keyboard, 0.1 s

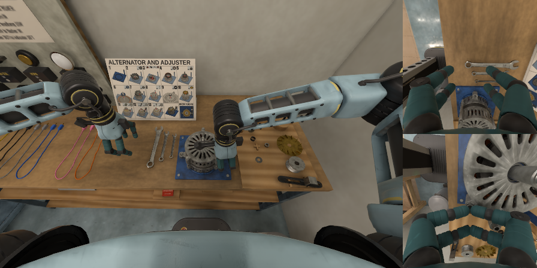R 80 465 222, 9 100 1, -10 0 99, 0, tips 19 -8 109, 19 9 109, -19 6 108, -19 -5 108. L -258 413 254, 0 100 1, 1 -1 100, 55, tips 19 35 132, 19 -36 131, -19 -35 131, -19 35 131. Base. Head 0 54. Camera 577, 0 81 58, 100 0 0

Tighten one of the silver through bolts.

R> a2 s3 e11 x1 index 0 -1 -1 ring 0 1 -1 L> x1
